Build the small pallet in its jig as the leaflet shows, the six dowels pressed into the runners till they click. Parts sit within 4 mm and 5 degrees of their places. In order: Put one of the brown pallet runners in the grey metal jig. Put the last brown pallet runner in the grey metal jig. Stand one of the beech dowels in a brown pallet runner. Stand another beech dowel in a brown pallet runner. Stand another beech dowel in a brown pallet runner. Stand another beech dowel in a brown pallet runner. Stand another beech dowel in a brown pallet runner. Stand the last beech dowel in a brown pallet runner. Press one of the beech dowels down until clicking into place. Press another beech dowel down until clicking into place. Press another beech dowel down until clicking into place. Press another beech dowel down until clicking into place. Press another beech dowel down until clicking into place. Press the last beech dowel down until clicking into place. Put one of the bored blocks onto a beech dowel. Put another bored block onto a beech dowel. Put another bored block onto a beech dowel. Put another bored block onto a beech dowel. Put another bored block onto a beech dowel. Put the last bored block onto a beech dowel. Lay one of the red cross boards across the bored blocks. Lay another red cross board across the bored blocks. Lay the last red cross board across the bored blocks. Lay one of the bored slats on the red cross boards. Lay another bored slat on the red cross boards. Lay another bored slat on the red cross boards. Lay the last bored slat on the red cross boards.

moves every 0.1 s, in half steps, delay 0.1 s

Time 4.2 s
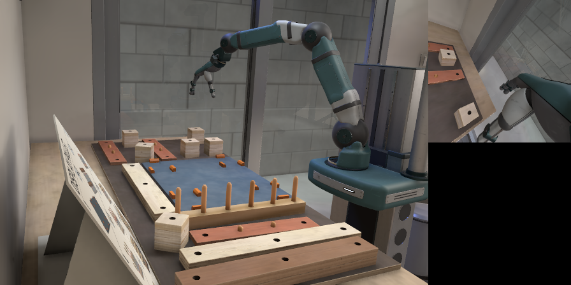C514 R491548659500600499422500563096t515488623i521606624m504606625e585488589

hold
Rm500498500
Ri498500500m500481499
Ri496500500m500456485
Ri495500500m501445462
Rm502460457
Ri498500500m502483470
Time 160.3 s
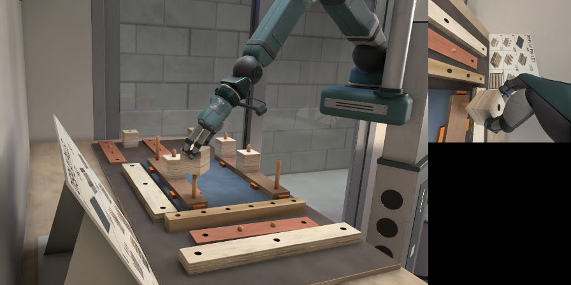C514 R493562483458589519461501408050t515513624i524578625m506578625e572448535

R500558500
R500560500
R503552501
R501542502499502498500
R500526500497506495500
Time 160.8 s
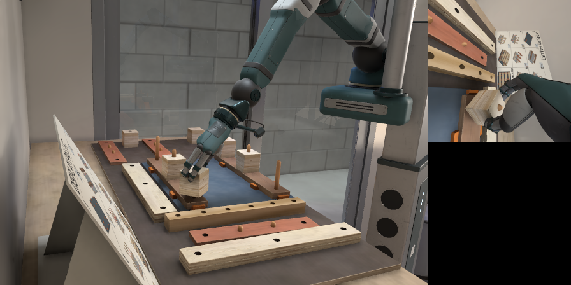C514 R493576482458589519461501408050t515513624i524578625m506578625e567457532

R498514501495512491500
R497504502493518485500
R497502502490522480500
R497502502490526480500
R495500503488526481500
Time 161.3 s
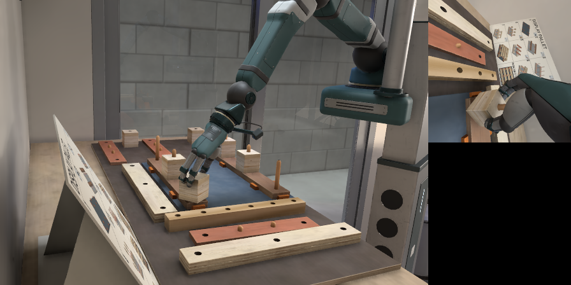C514 R493579482471594518448500414050t514513624i524578625m506578625e566460532

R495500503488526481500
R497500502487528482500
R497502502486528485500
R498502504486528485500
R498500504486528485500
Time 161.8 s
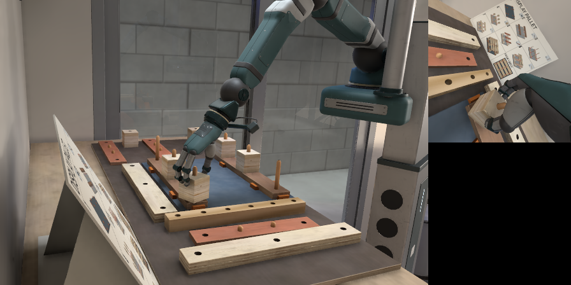C514 R492579483489599511429500429050t514513624i524578625m506578625e565461533

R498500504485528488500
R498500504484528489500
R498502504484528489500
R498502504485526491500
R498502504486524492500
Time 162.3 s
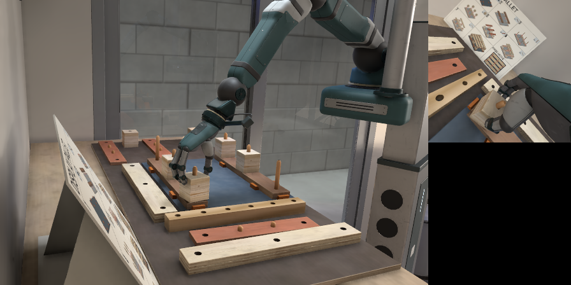C514 R492579483502600498414501449050t514513624i524577625m506578625e564461534

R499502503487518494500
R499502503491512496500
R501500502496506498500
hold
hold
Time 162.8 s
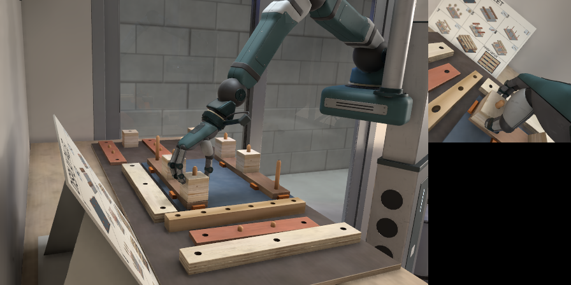C514 R492579483505599490409501460050t514513624i524577625m506578625e563461534

Rt501512499i499494499m501494499
Rt500504500i500498500m500498500
R500502500t500499500i500501500m500501500
Rt500497500i500503500m499503500
Rt500495500i500505500m500505500
Rt500491500i500511500m500510500
Rt501494500i500508500m500508500
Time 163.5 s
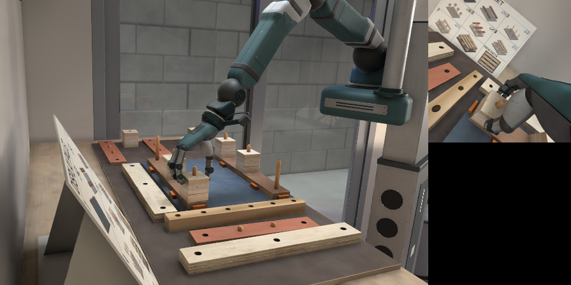C514 R492580483505599490409501460057t514509624i524581625m506581625e563461534

Rt501498500
R500494500m500501500
R501476502
R501454506500502500500
R503444528497506499500
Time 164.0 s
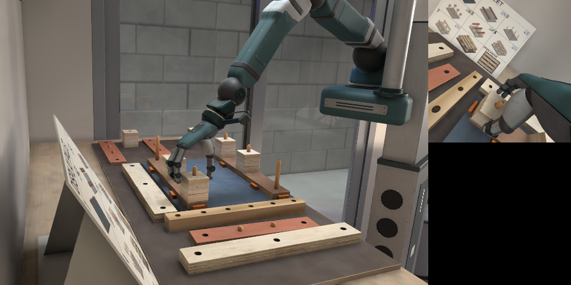C514 R492578483505599490409501460069t515504624i524589625m506589625e564460535

R508446556496514500500
R512466584493520500500
R516484603493524500500
R517494612491528501500
R516496614491530501500
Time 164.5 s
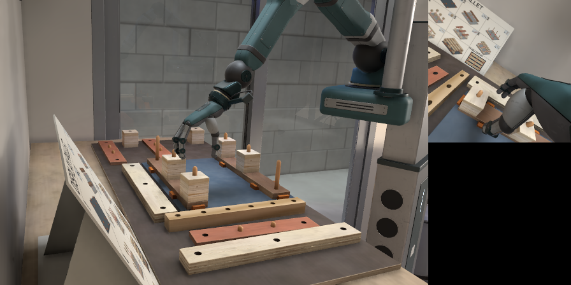C514 R495567499503599485404499472069t515504624i524589625m506589625e568447544

R516496614490530499500
R516496614490532499500
R514496614489532502500
R512496615489534502500
R509496614489534502500
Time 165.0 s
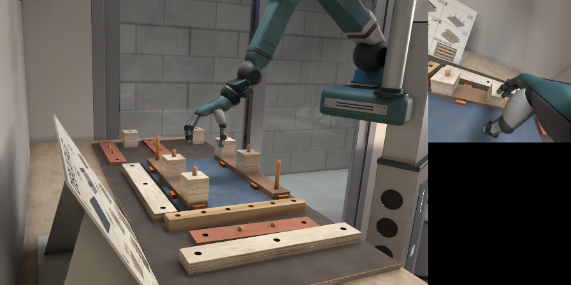C514 R499566527497597475400496500069t515504624i524589625m506589625e570440556

R505496612489534502500
R504494610489536505500
R503496608489536505500
R502496607489536505500
R503496604489534505500
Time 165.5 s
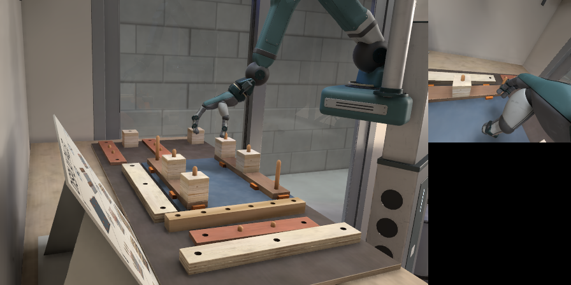C514 R500565554485593468405495531069t515504624i524589625m506589625e570437569

R504496603489534505500
R506494605490534506500
R510496604488536507500
R515496601488536507500
R522498601488534507500
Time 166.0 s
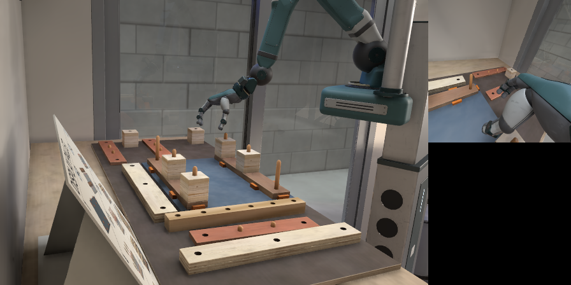C514 R501563580469588465420496560069t515504624i524589625m506589625e571436581

R530502599491534508500
R541516594489534509500
R554530589489534509500
R560542583490534511500
R560548576492532510500
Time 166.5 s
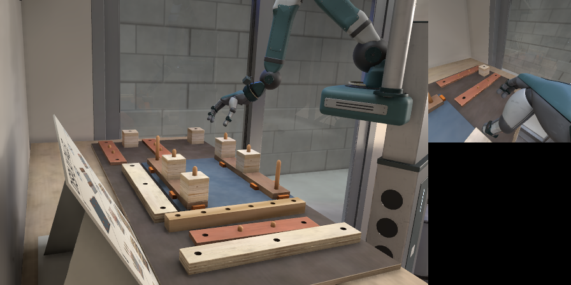C514 R510565603452582468442498581069t515504624i524589625m506589625e571439593

R554544561493526507500
R543536547494520506500
R526520526498512504500
R510508513
hold
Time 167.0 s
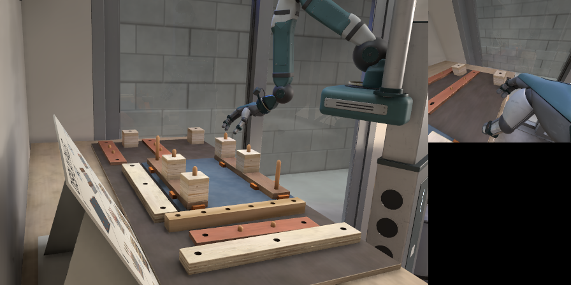C514 R521575617441577474460500592069t515504624i524589625m506589625e566448605

hold
hold
R500502500
Re495502503
Re489502505
Re482500509
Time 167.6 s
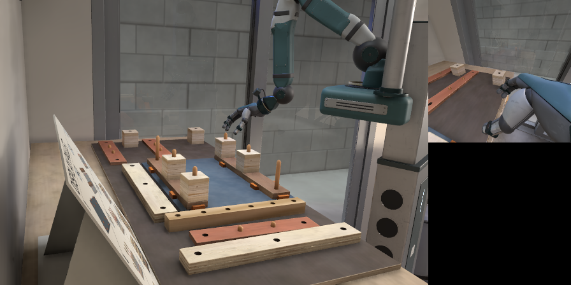C514 R521575617441577475461500592069t515504624i524589625m506589625e566449605

Re479502511
Re477502512
Re477502512
Re479502511
Re480502510
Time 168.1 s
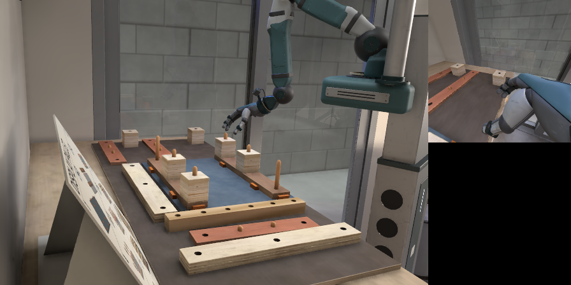C514 R521575617441577475460500592069t515504624i524589625m506589625e561449608

R501500502e485502509
R501498502e488500507
Re491500505
hold
hold
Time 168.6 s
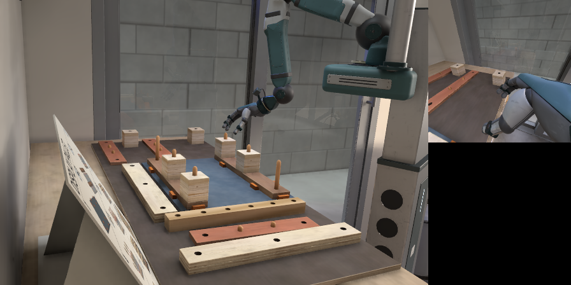C514 R521575617441577475461500592069t515504624i524589625m506589625e557449610

hold
hold
B500500499
B500500492
B500500478
B500500462
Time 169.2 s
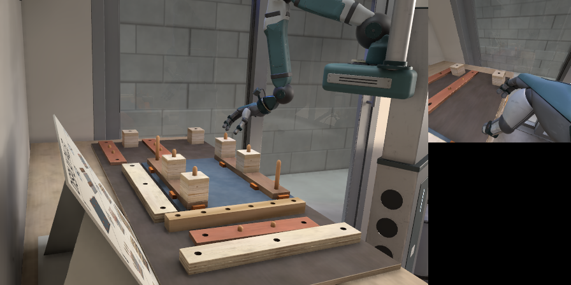C514 R521575618441577475461500592069t515504624i524589625m506589625e557449610

R501500502 B500500448
R501500502 B500500438
B500500430
R501498502 B500500425
B500500424
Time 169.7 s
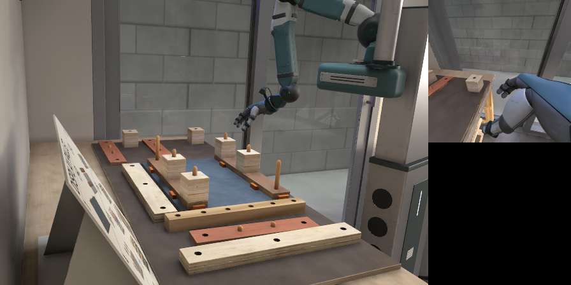C514 R534575639437577487479500598069t515504624i524589625m506589625e567449625

B500500427
B500500434
B500500444
R500500500 B500500457
B500500471
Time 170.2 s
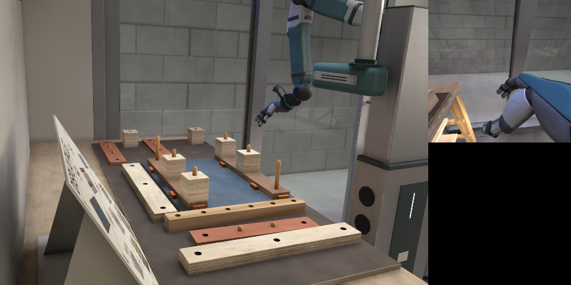C514 R555575663436577503504500600069t515504624i524589625m506589625e584449641

R499500498 B501500486
B508500497
B521500501
B537500501
B549500500
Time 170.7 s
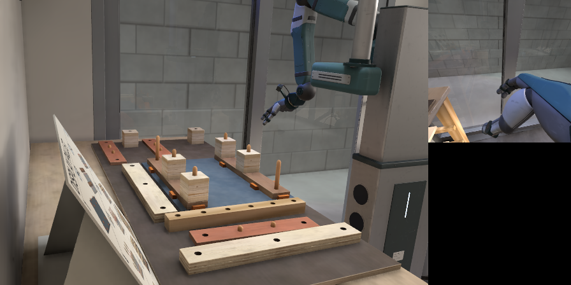C514 R559574670436577506509500600069t515504624i524589625m506589625e587449647

B556500500
B557500500
B552500500
B542500500
R501498497 B528500500
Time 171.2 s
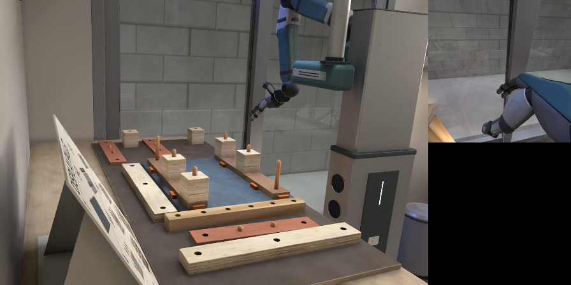C514 R548575696436577506509500600069t515504624i524589625m506589625e576449672

hold
B502500506
B499500517
B499500531
R497502502 B500500542
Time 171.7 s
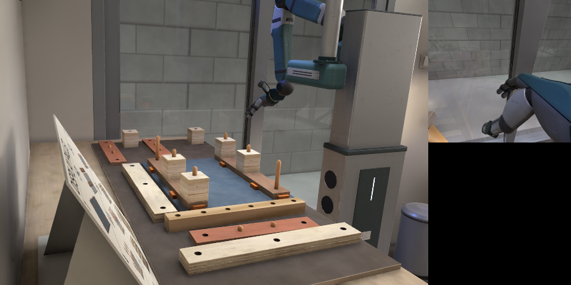C514 R544575700436577505507500600069t515504624i524589625m506589625e572449678

B500500552
B500500560
B500500568
R499500498 B500500575
R499500498 B500500579
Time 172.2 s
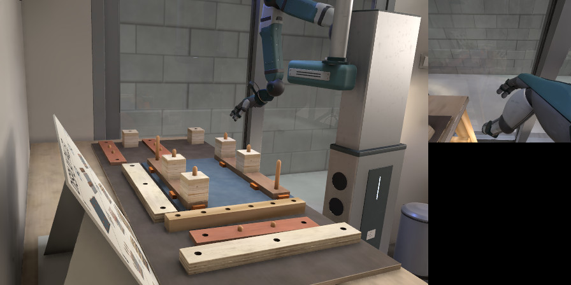C514 R526575683436577492488500599069t515504624i524589625m506589625e558449666

B500500581
B500500582
B500500582
B500500579
B500500574
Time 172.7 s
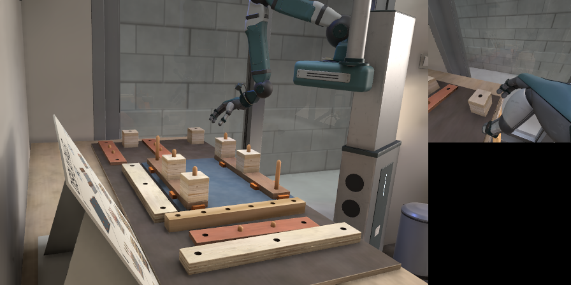C514 R506575651441577474460500592069t515504624i524589625m506589625e542449644

B500500568
B500500561
B500500552
B500500541
R501500502 B500500529
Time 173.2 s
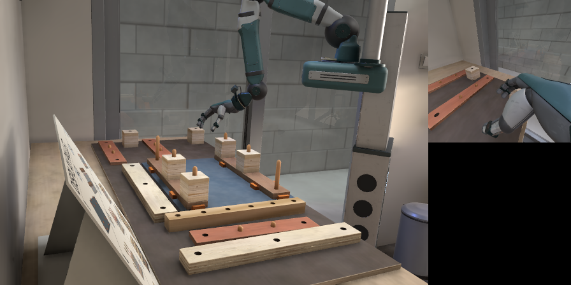C514 R497575622449577461439500580069t515504624i524589625m506589625e534449623

B500500518
hold
R501500502
hold
hold
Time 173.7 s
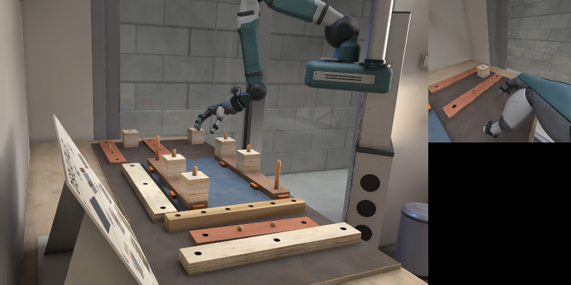C514 R496575614451577458435500576069t515504624i524589625m506589625e533449618

hold
R496498524500506500500
R490498548500512500500
R483498579500518500500
R479498595500522500500
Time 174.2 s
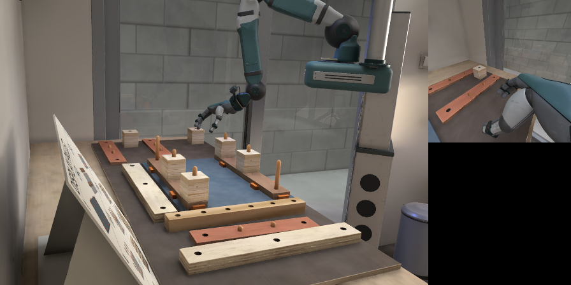C514 R495575619450577460438500579069t515504624i524589625m506589625e534449621

R476498606500522500500
R478498610500522500500
R480500609500520500500
R480502601500518500500
R485516579502514499500
